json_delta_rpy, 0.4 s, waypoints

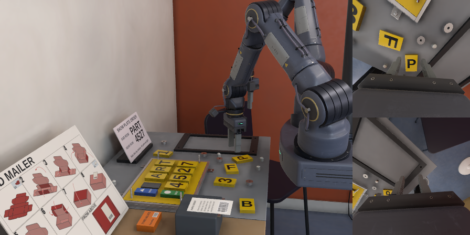R 321 -360 957, 0 0 -100, -71 -70 0, 37. L 344 -119 865, 0 0 -100, 47 -88 0, 54. Base. Camera 202 1341 1413, 23 -93 -28, -97 -23 -4

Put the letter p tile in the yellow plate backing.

{"right": {"position": {"x": 0.2, "y": 0.2, "z": -0.1}}, "left": {"position": {"x": -29.8, "y": -18.5, "z": -32.3}, "rotation": {"roll": 0.1, "pitch": 0.0, "yaw": 4.9}}, "base": {"forward": 0.2, "left": -0.1, "turn_left": 0.0}}
